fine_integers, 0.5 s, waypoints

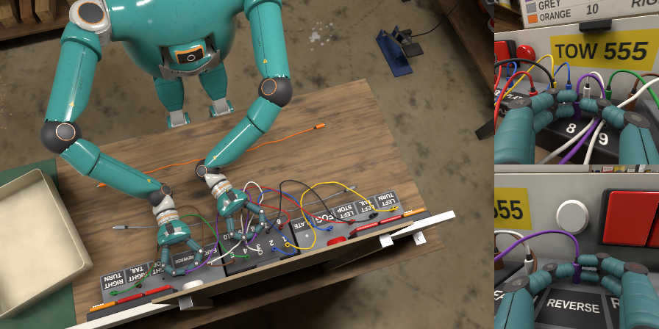R 763 -173 63, 100 9 -1, 9 -99 9, 4, tips 0 -11 128, 12 10 130, -12 11 130. L 721 34 68, 94 33 -1, 33 -94 -4, 4, tips 0 12 130, 12 -8 130, -12 -10 131. Base. Camera 884 -59 1110, -33 12 -94, 30 95 1
76311,-17264,6332,22164,2035,22134,411,0,-1090,12829,1151,951,12952,-1151,1112,13029,72074,3360,6756,-20333,-3063,-20049,361,0,1189,12980,1152,-775,13036,-1151,-989,13132,0,0,0

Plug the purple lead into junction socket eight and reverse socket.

76368,-17184,6335,22154,2029,22151,2107,0,-2020,12992,1151,1807,13050,-1152,1787,13040,72081,3364,6665,-20346,-3072,-20041,2159,0,2106,12947,1151,-1791,13041,-1151,-1767,13038,9,22,1
